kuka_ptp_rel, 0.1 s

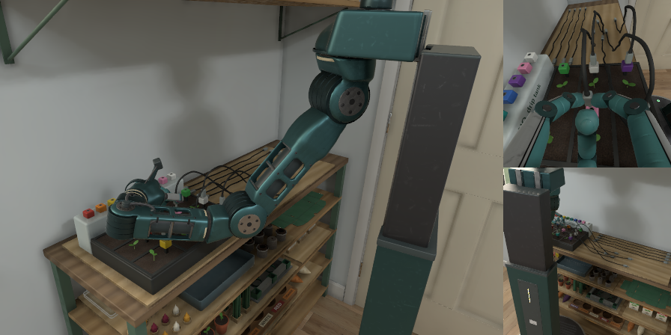R joints -45 32 71 -91 -105 -146, 472 115 990, 1 -86 -50, -78 31 -54, 15, tips 0 -12 154, 13 7 150, 19 -11 99. Torso joints 675. Base. Camera -101 779 1476, 41 -82 -41, -89 -46 3

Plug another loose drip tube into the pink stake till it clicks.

PTP_REL {A1 0.05, A2 -0.12, A3 -0.70, A4 0.23, A5 0.03, A6 0.86}
GRIP(0.8)
